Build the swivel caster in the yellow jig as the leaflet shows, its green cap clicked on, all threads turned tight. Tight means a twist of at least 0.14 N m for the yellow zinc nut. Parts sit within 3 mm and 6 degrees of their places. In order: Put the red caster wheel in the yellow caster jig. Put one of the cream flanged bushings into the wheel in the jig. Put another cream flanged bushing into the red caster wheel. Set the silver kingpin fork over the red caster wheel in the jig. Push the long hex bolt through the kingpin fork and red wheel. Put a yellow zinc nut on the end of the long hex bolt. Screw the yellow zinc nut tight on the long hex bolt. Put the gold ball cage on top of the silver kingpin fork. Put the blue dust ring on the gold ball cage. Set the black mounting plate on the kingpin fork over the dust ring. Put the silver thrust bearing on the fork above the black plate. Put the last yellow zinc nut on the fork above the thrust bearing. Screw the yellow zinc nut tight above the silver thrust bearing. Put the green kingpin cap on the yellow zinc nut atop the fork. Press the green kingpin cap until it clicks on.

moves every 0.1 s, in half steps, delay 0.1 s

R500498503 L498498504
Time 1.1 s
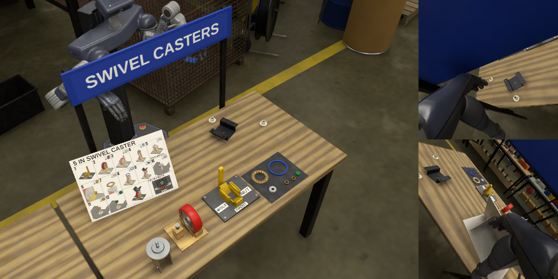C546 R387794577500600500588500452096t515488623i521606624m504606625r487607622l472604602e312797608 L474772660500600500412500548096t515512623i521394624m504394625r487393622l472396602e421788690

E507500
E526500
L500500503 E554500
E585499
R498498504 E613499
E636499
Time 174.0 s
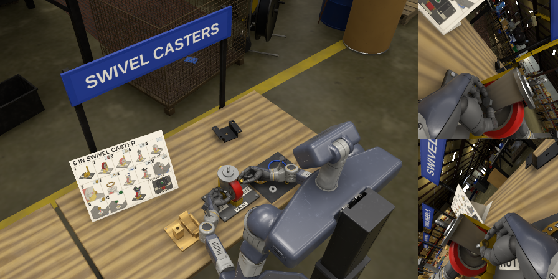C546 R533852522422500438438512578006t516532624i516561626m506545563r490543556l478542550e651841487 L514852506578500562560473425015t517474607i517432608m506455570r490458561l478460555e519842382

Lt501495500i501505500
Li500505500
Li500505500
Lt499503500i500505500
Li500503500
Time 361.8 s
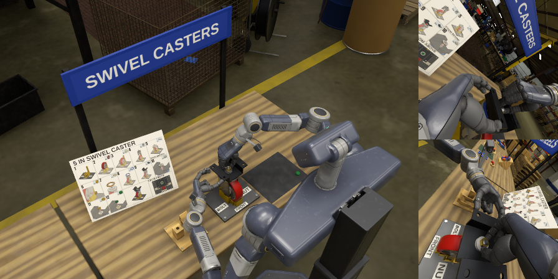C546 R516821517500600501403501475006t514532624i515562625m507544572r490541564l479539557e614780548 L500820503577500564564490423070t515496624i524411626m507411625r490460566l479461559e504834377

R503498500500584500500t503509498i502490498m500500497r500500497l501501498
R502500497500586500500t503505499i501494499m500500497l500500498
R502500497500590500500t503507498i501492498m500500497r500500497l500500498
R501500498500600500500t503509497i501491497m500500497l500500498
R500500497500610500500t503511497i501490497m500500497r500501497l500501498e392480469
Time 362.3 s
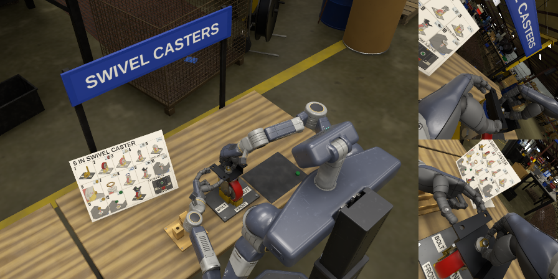C546 R516821517500600500416500555006t514531624i516561625m507544568r490540560l479539554e600775546 L500820503577500564564490423070t515496624i524411626m507411625r490460566l479461559e503834377

R500500497500616500500t503513497i501490497m500500497l500501498e386480457
R501502496500616500500t504513497m500500497r500501498e391452446
R501502496501616498500m500501498l500501499e403422437
R501500498501614498500t505511497i501492497e417416430
R500498497500578500500t502505499i500496499e449440447
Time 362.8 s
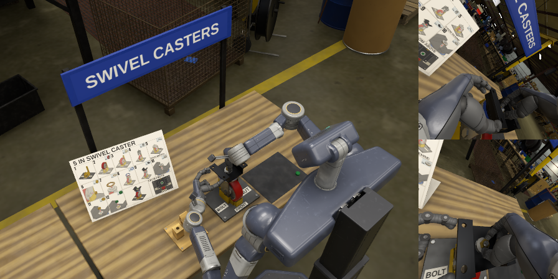C546 R516822516500600501509499600007t512531624i516560625m507545563r490541557l478541552e574759532 L500820503577500564564490423070t515496624i524411626m507411625r490460566l479461559e504834378

R500496497t500499500i500501500m500499501r500500501l500499501e484462474
R500494500497468500500t500497500i500501500m500499501e519460501
R503494500498414499500t500496500i500502500
R507494500498390499500t500495500i500504500
R504498501498386499500t501495500i500506500m500499503r500500502l500500502
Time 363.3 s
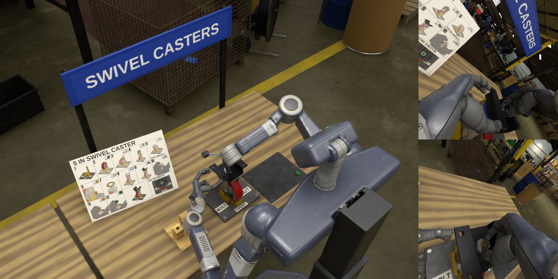C546 R515821516500600501490499600011t512528624i515563625m507544564r490541558l478540553e582750535 L500820503577500564564490423070t515496624i524411626m507411625r490460566l479461559e503834377

R503500500500384500500t502497500m500498504r500499504l501498503e605498549
R501500498500384500500t503499500m499499507l501499505
R503498500500398500500m499500506r499500504e595522535
R503498500497414500500m499501505r499501503l500501503
R500498500497422500500m500501503r500500502l500500502e558532518
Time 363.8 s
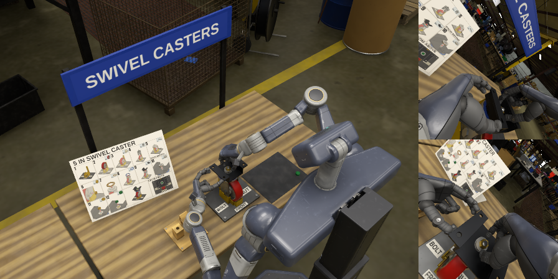C546 R516821516501600501410500543016t514524624i515569625m506542572r490541563l479539557e608753545 L500820503577500564564490424070t515496624i524411626m507411625r490460566l479461559e503834377

R500498500499424502500r500500502
R500498500499426502500
R500500500500428500500
R500498500500424500500r500499501e493604510
R501498498500416500500e468632500
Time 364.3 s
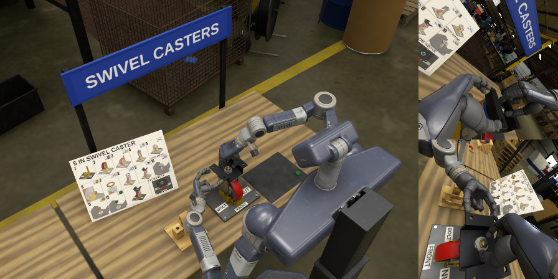C546 R515820517500600500406500466017t515524624i516569625m506543574r490541565l479539559e614771548 L500820503577500564564490424070t515496624i524411626m507411625r490460566l479461559e503834377

R503502500501408498500e443610487
R501506498501400498500
R501508496500398500500
R501506498502432501500
R503500500502474501500
